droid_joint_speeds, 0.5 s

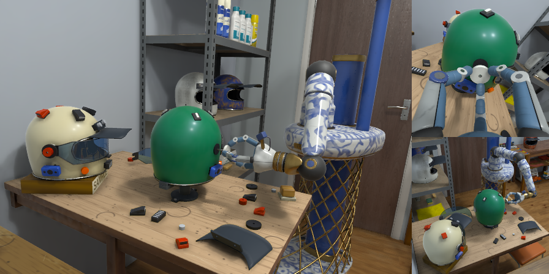R joints -27 76 3 72 96 -96 58, 618 26 194, 34 -94 0, -94 -34 1, 34, tips 0 -25 146, 21 12 146, -22 13 146. Torso joints 589. Base. Camera 1253 650 429, -63 -74 -21, -77 64 5

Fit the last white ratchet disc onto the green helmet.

[0.02, 0.00, -0.01, 0.01, -0.01, 0.02, 0.00, 0.87, 0.000, 0.005, -0.001, -0.007, -0.003, -0.002, 0.004, -0.002, -0.002, 0.000, 0.000, 0.000, 0.000]
